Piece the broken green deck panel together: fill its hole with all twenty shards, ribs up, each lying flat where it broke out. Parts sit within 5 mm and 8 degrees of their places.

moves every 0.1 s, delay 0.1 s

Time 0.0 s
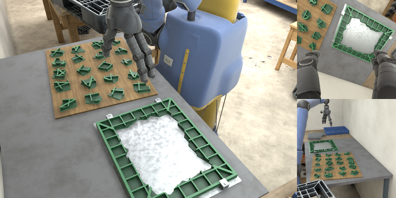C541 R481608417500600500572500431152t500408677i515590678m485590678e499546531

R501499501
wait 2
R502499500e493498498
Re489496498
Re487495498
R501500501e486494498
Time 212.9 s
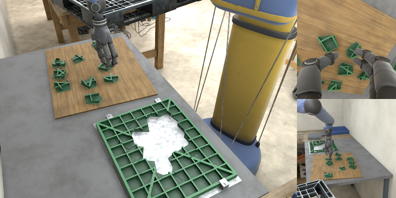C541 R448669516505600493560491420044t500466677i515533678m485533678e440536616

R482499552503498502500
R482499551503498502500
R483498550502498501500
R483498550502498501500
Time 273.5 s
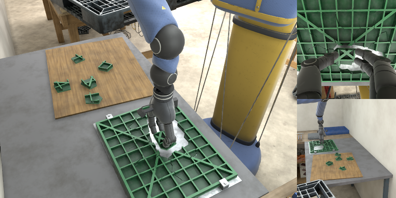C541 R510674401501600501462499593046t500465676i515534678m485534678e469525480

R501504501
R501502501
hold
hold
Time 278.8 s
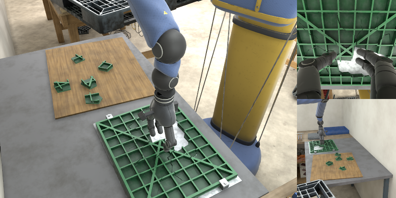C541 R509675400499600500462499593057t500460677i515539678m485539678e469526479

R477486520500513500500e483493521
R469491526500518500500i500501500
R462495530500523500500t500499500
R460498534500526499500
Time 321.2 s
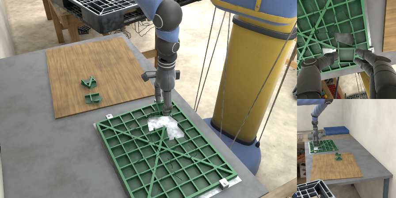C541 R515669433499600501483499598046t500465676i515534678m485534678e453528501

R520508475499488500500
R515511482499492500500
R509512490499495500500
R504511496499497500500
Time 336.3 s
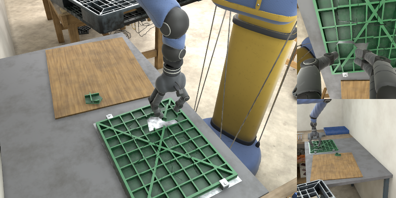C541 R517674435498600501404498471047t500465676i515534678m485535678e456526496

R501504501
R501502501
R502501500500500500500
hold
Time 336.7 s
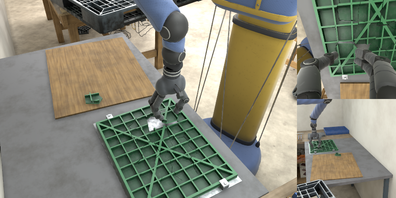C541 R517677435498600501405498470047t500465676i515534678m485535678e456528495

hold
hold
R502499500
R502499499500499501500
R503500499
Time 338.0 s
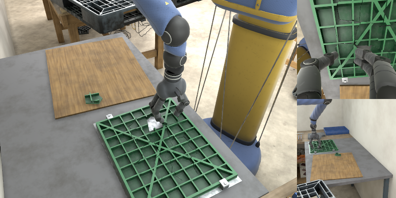C541 R518680434497600501405497469047t500465676i515534678m485535678e458530493

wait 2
R501500500499500501500
R501502500
R502503501
R502503500
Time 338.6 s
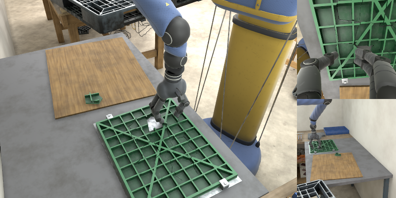C541 R518681434496600500405496469047t500465676i515534678m485535678e458530493

R501504500
R501504500
R502503500
R502502501
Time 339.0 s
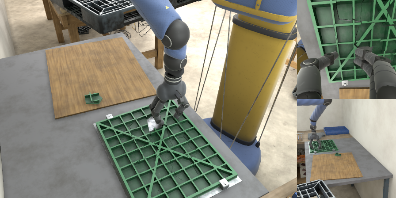C541 R518683434496600500405497469047t500465676i515534678m485535678e458532493

R502501501
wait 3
R502501501t500505499i500494499m500494499
Rt500501500i500499500m500499500
Rt500499500i500501500m500501500
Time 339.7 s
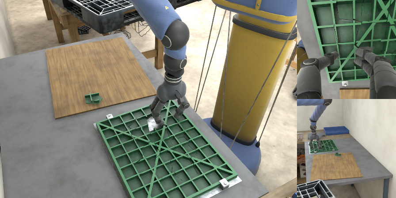C541 R518683434497600500405497469047t500466676i515534678m485535678e458532493

Rt500497500i500503500m500502500
Rt500496500i500503500m500503500
Rt500495501i500504500m500503500
Rt500494501m500503500
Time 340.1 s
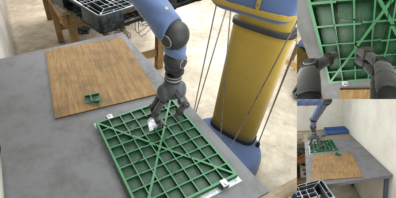C541 R518683434497600500405497469050t500465675i515537678m485538678e458532493

Rt500494501i500502500m500501500
Rt500493501
hold
R502500501t500494501
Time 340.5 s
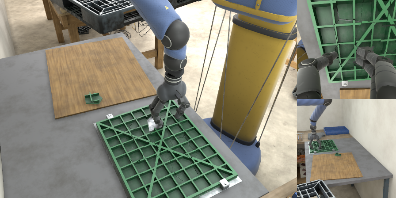C541 R518683434497600500405497469056t500461675i515540678m485540678e458532493

R502499501
R502498500
R501495500
R501491500t500501500
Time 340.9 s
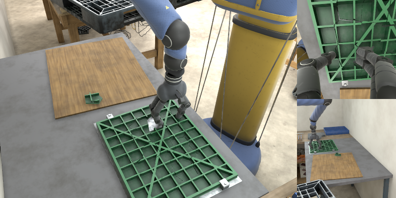C541 R518683434497600500405497469061t500457676i515540678m485540678e458532493

R501488501t500502500
R502487501e499490499
R501488500
R501491499
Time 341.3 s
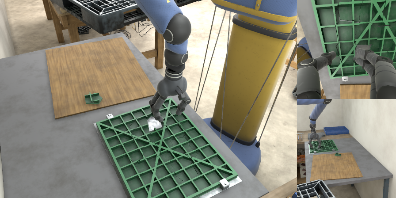C541 R518678435496600500405496469059t500458676i515540678m485540678e458529493

R501494499
R502496500
hold
hold
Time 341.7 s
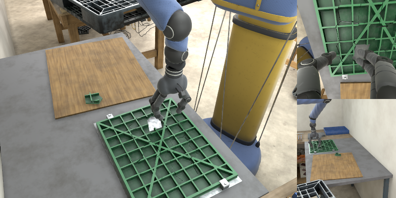C541 R518676434496600500405497469059t500458676i515540678m485540678e458526494

R501499500
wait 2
R499493499499500502500
R496488499498500505500
R490488497497500508500
R484492495497500510500
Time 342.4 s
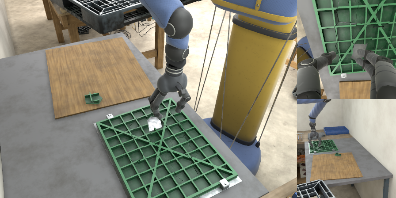C541 R517673434493600498405493469059t500458676i515540678m485540678e458524493

R482496494497500510500
R484499495497500509500
R488501497498500507500
R493503498499500504500
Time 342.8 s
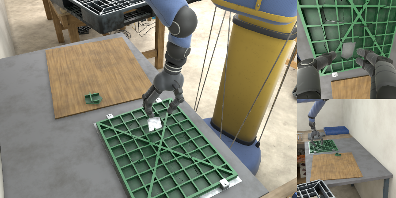C541 R509672432479598494407478470059t500458676i515540678m485540678e461521490

R498504499
R501503500
R501502500
hold
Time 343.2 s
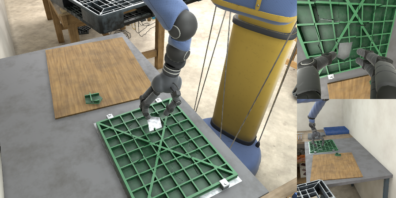C541 R507674431476597493408475470059t500458676i515540678m485540678e462522488

hold
R502499500
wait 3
R503502500
R504505500499500500500
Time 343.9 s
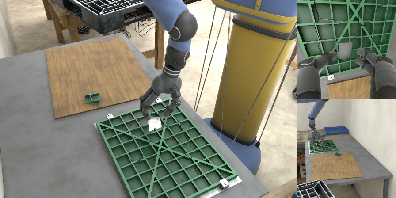C541 R507674431476597493408475470059t500458676i515540678m485540678e462522488

R503506500
R501505500
R501504500
R502503501
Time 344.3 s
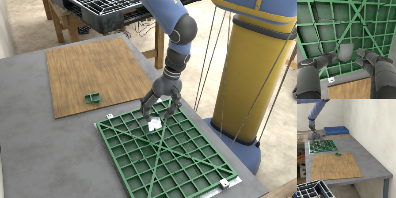C541 R507677431476597492408475471059t500458676i515540678m485540678e462525488

R503502501
hold
R503501500t500498501
R503501500t500497501
hold
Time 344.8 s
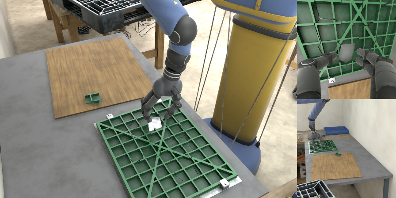C541 R508677431476597492408475470056t500461676i515540678m485540678e462525488

R503500500t500495502
R503498500
R502495501t500494502
R502491501t500495501
R502488500t500499500
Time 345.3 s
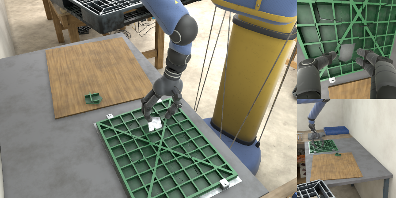C541 R508677431476597492408475470060t500457678i515540678m485540678e462525488

R501488500t500502499
R501489500
R501493500t500502499
R502496500
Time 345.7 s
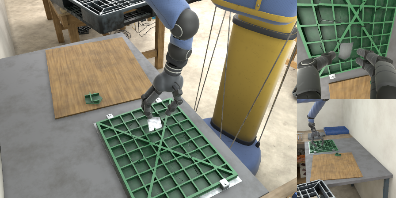C541 R508672431476597492408475470060t500457677i515540678m485540678e462521488

R502497500
hold
hold
hold
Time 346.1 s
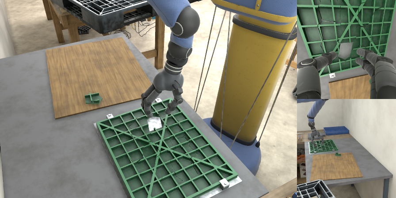C541 R508671431476597492408475470059t500458677i515540678m485540678e462521489

R499502500
R497505499
R498505499
R500503500
R501501500
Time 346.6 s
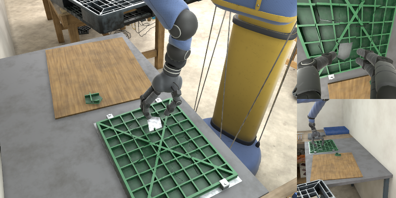C541 R507673431476597492408475471059t500458677i515540678m485540678e461522489

R501500500
hold
hold
hold
R502503500501501500500
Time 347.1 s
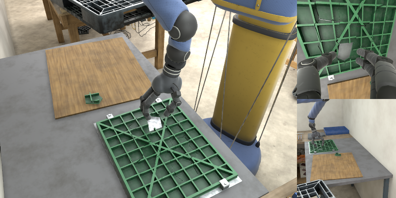C541 R507674431476597492408475470059t500458677i515540678m485540678e461523489

R503506499
R503506499
R503505500
R502504501
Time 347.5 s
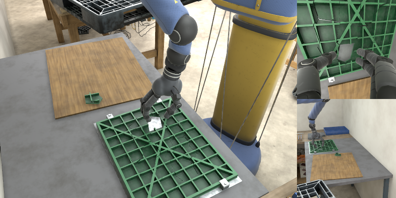C541 R507677430476597493408475471059t500458677i515540678m485540678e462525488

R501503501e502501497
R502502501e502502497
hold
R502502501t500498501
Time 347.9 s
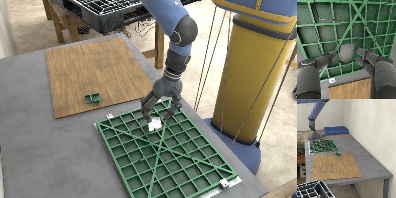C541 R508677431476597493407475471057t500460676i515540678m485540678e462525487

Rt500497501
R502501501
Rt500496501
R502499500t500495501
R502496500
R502491501
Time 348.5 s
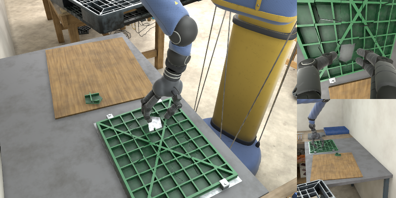C541 R508677431477597493407476471058t500460676i515540678m485540678e462525487

R502488501t500499500
R502487500t500502500
R502489500
R501493500
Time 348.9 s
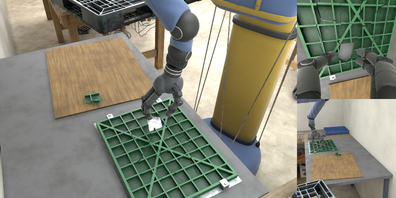C541 R508673431476597493408475471061t500456677i515540678m485540678e462522488

R501496500
hold
hold
hold
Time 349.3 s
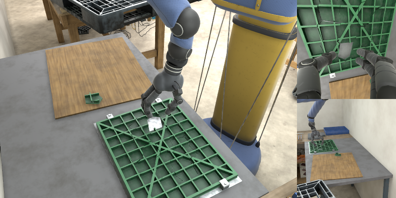C541 R508671431476597493408475471059t500458677i515540678m485540678e462521488

R494499499500503500500
R485499498500506500500
R475498497500512500500
R468498496500518500500
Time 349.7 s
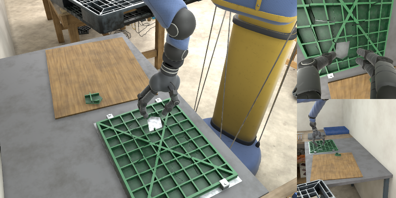C541 R503671430476597495406475477059t500458677i515540678m485540678e461521489

R465499495500522500500
R465499496500523501500
R469499496500519501500
R474499497499514501500
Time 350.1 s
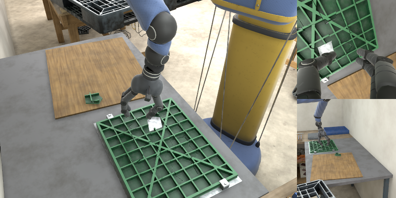C541 R487672429475597503404475509059t500458677i515540678m485540678e457523494

R483500498499509501500
R491502499500505501500
R496503499
R500503500500500500500
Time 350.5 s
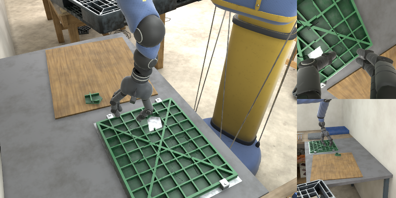C541 R480673428475597506406475521059t500458677i515540678m485540678e456524496

R502502500
hold
R501500500
hold
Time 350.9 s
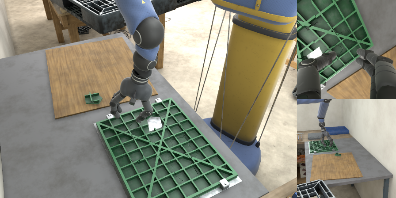C541 R480674428476597505405475521059t500458677i515540678m485540678e456525496

hold
hold
R503502500
R504506500
R503506500
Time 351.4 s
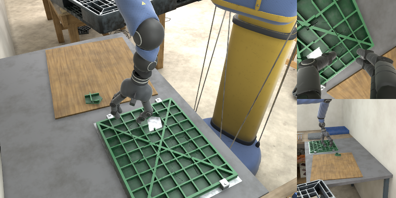C541 R480675428476597505405475521059t500458677i515540678m485540678e456526496

R501504500500500501500
R501503500e502501497
R501503500
hold
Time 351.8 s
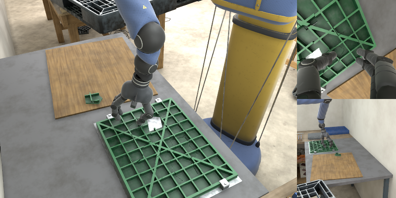C541 R480677428475597505406475521059t500459677i515540678m485540678e457527495

R499502500t500499500
hold
R499502500
Rt500498501
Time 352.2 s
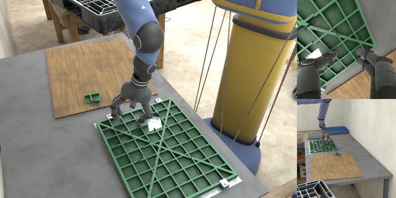C541 R480677428476597505405475521057t500460676i515540678m485540678e457527495

Rt500497501
R501498501
R501495501
R501491500
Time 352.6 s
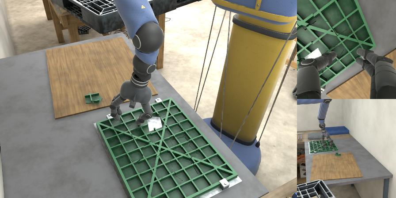C541 R480677428476597505405475521059t500458677i515540678m485540678e456527495

R502487499
R502487500t500501500
R502490501
R502493501
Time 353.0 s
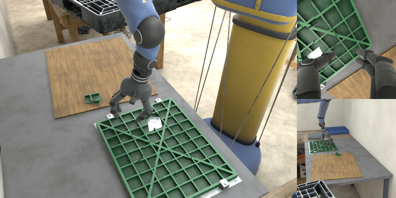C541 R480672428475597505406474521060t500457677i515540678m485540678e456524496

R501496500
R501498500
hold
hold
R497495504500505499500t500509500i500491500m500491500
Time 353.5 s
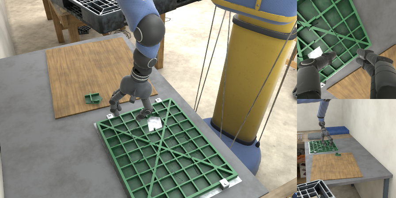C541 R480671428475597505406474521060t500458677i515540678m485540678e456523496

R491492509500510499500t500513500i500488500m500488500
R484493515499518498500t500513500i500488500m500488500
R479495520499526497500t500513500i500487500m500488500
R476496523498532497500t500502499i500498499m500499499
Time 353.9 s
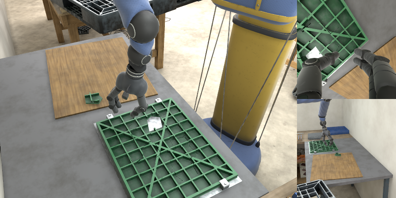C541 R475669432478597509410476536039t500469677i515530678m485530678e453523501

R475498524497537497500t500505498i500496499m500496499
R476499523497539497500t500505500i500495500m500495500
R477498522497539497500t500504500i500496500m500496500
R479498520496538498500t500503501i500496501m500496501
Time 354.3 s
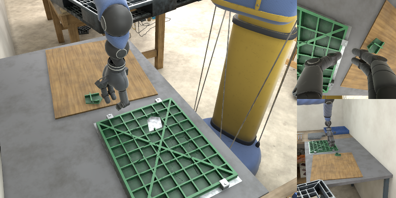C541 R464669442489598514441483579026t500476676i515524678m485524678e445528517

R479499521496539499500t500501500i500499500m500499500
R480499521496539499500t500504499i500497499m500497499
R480498521496538500500t500501499i500498499m500499499
R479499521496538501500t500504499i500497499m500497499
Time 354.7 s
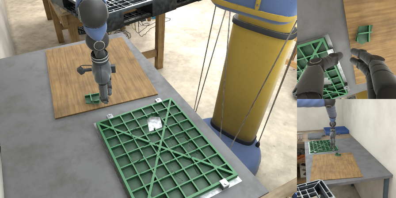C541 R455669452499599511497489599019t500479676i515520678m485521678e438533536

R478499522496538501500t500500501i500500501m500500501
R477500524496536501500t500503500i500498500m500498500e494502541
R477500523496534502500t500498501i500501501m500500501
R480502520497527502500i500501500
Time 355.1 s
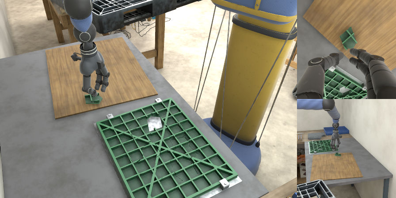C541 R444669462502600504552495585015t500481676i515519678m485520678e434536555

R485505517499520502500
R490506511499513502500
R497508505499507501500
R500507502
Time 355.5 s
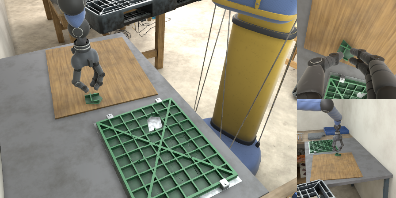C541 R437672469500600500577499564017t500480677i515519678m485519678e434539566

R501504500
hold
R501500500
hold
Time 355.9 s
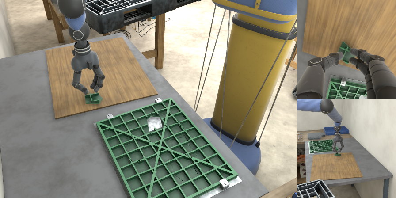C541 R436674469500600500579500562017t500480677i515519678m485519678e434540566

hold
hold
R502503500501500500500
R502507499
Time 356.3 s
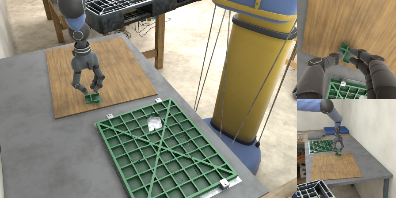C541 R436675469500600500578500562017t500480677i515519678m485519678e434541566

R501510499
R501510500
R502509500
R502506500
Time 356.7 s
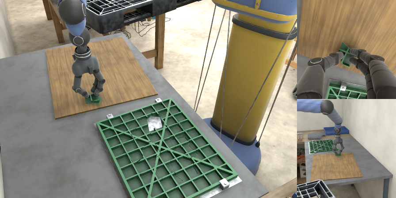C541 R436680469500600501578499562017t500480677i515519678m485519678e434543564

R501503500
R501502500
hold
hold
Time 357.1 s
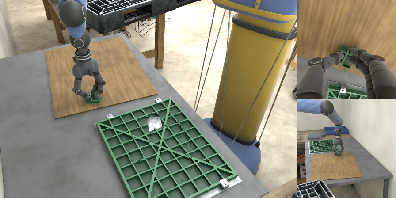C541 R436682469500600501578499562017t500480677i515519678m485519678e434545563

hold
Rt500499500
hold
Rt500505500i500495500m500495500
Rt500504500
R502500500t500505500m500495500
Rt500505500i500499500m500495500
Rm500495500
